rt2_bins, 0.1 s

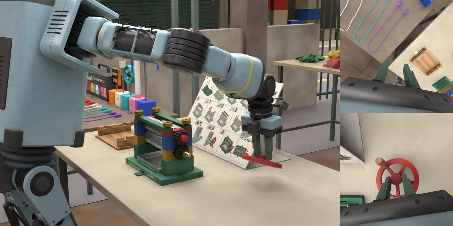R 382 -586 90, 11 -1 -99, -1 -100 1, 29. L 400 361 319, 0 0 -100, 26 -96 0, 38. Base. Camera -761 -1410 544, 67 71 -23, 73 -69 -2

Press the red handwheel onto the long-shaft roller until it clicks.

0 124 130 129 127 136 116 254 128 128 128 128 128 128 167 128 128 128
